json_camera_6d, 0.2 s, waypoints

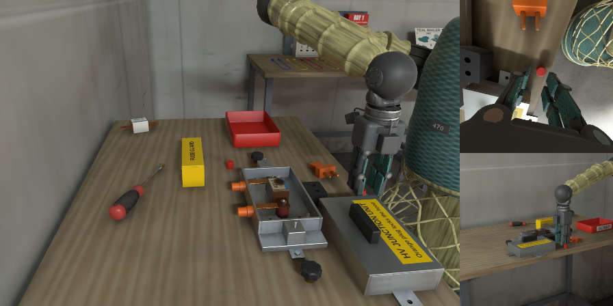R 291 65 707, -2 90 44, 99 -4 12, 33. Base. Camera 409, 2 -90 -44
{"arm": {"position": [0.291, 0.065, 0.707], "rotation": [-0.125, -0.437, 0.891, 0.992, -0.041, 0.119], "gripper": 0.033}, "base": [0.000, 0.000, 0.000]}

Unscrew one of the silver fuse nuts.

{"arm": {"position": [0.262, 0.046, 0.676], "rotation": [-0.124, -0.440, 0.889, 0.992, -0.041, 0.117], "gripper": 0.033}, "base": [0.000, 0.000, 0.000]}
